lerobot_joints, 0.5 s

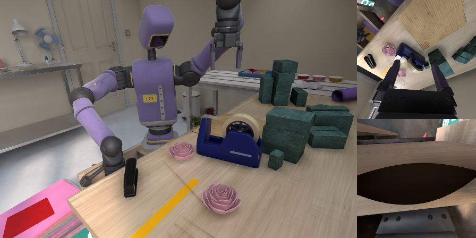R joints 100 25 -122 75 -84 62 88, 438 -135 16, -6 -7 -100, -63 -77 9, 36. L joints 164 43 -127 74 127 -111 24, 378 249 412, 0 0 -100, 0 100 0, 68. Torso joints 155. Camera 1005 76 498, -93 3 -38, 5 100 -5
{"right_j1.pos": 99.9, "right_j2.pos": 25.3, "right_j3.pos": -122.5, "right_j4.pos": 74.5, "right_j5.pos": -83.7, "right_j6.pos": 61.6, "right_j7.pos": 87.9, "right_grip.pos": 52, "left_j1.pos": 164.2, "left_j2.pos": 43.1, "left_j3.pos": -126.5, "left_j4.pos": 74.3, "left_j5.pos": 127.0, "left_j6.pos": -110.7, "left_j7.pos": 24.1, "left_grip.pos": 100, "t1.pos": 154.8}

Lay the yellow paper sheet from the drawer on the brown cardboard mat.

{"right_j1.pos": 99.0, "right_j2.pos": 23.0, "right_j3.pos": -121.9, "right_j4.pos": 71.2, "right_j5.pos": -82.9, "right_j6.pos": 62.4, "right_j7.pos": 87.1, "right_grip.pos": 53, "left_j1.pos": 164.1, "left_j2.pos": 43.0, "left_j3.pos": -126.5, "left_j4.pos": 74.1, "left_j5.pos": 127.0, "left_j6.pos": -110.8, "left_j7.pos": 24.0, "left_grip.pos": 100, "t1.pos": 154.4}
